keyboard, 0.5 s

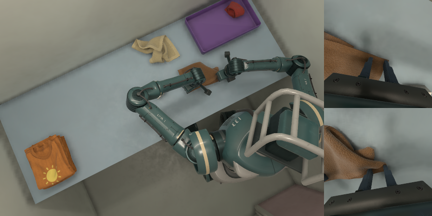R 334 1242 336, -3 100 5, 92 1 40, 31. L 166 1242 274, 2 100 -5, -82 -1 -57, 31. Base. Camera 2061, 0 99 13, 100 0 0

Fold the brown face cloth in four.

R> f4 L> f2
